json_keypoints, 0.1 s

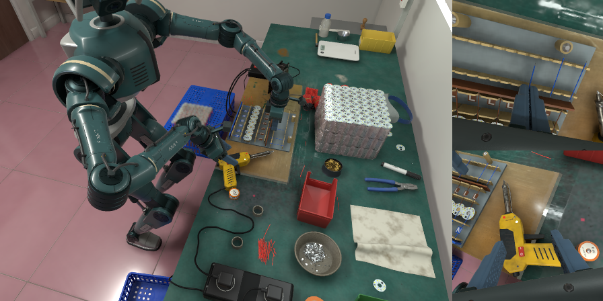R 438 -138 101, 55 31 -78, 48 -87 -1, 62. L 575 95 44, 0 0 -100, -7 -100 0, 1. Base. Camera 550 -822 868, -12 67 -73, 98 19 1
{"right": {"points": [372.5, -175.4, 194.3, 418.5, -102.1, 101.5, 458.5, -174.3, 101.0]}, "left": {"points": [574.8, 94.4, 164.4, 574.3, 84.4, 44.4, 575.7, 104.9, 44.4]}, "base": [0.0, 0.0, 0.000]}

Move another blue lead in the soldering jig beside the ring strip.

{"right": {"points": [372.2, -175.2, 194.3, 418.4, -102.0, 101.6, 458.3, -174.2, 101.1]}, "left": {"points": [537.2, 116.3, 169.4, 534.2, 104.4, 49.4, 535.8, 128.1, 49.4]}}
